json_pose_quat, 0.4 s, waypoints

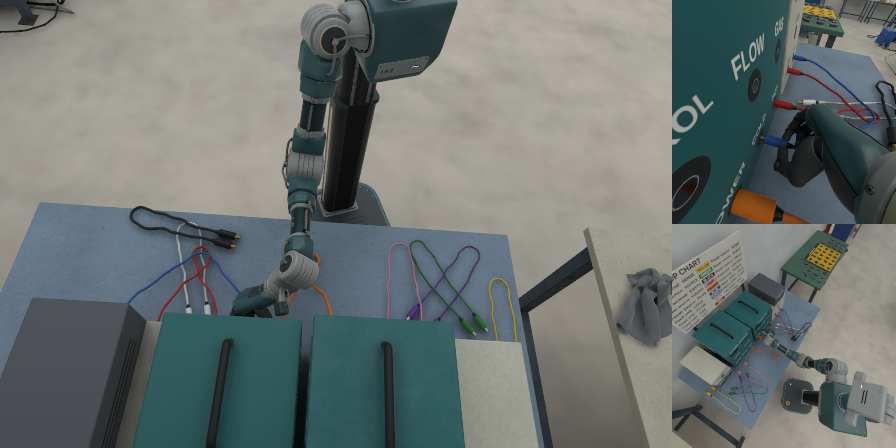R 544 -489 43, 44 -20 -87, -41 -91 0, 2, tips 17 34 106, 18 57 108, 6 45 63, -10 43 56, -22 41 50. Base. Camera 856 -454 1108, -44 21 -87, 30 95 8
{"arm": {"position": [0.544, -0.489, 0.043], "rotation": [0.052, 0.946, -0.205, 0.245], "gripper": 0.002, "thumb": [0.017, 0.034, 0.106], "index": [0.018, 0.057, 0.108], "middle": [0.006, 0.045, 0.063], "ring": [-0.010, 0.043, 0.056], "little": [-0.022, 0.041, 0.050]}, "base": [0.000, 0.000, 0.000]}

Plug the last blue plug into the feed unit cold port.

{"arm": {"position": [0.554, -0.493, 0.045], "rotation": [0.052, 0.945, -0.206, 0.247], "gripper": 0.000, "thumb": [0.023, 0.054, 0.094], "index": [0.023, 0.039, 0.096], "middle": [0.006, 0.044, 0.062], "little": [-0.022, 0.042, 0.051]}}
